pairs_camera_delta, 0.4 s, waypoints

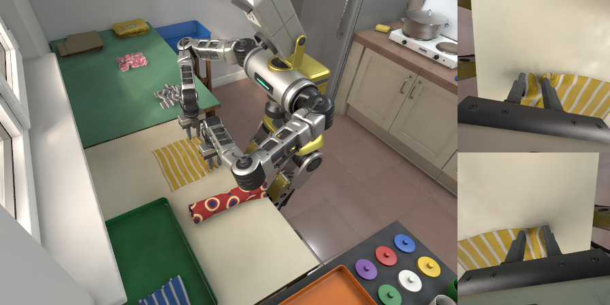R -158 -79 1330, 0 70 72, 87 -35 34, 32. L -57 48 1206, 0 70 71, -87 35 -35, 32. Base. Camera 919, 0 -70 -72

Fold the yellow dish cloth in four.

R: position x=-28 y=-15 z=-35 rotation rx=+0.0 ry=+0.0 rz=+0.0 | L: position x=-26 y=-12 z=-37 rotation rx=+0.1 ry=+0.1 rz=-0.1 | base forward=+0 left=+0 turn_left=+0.0
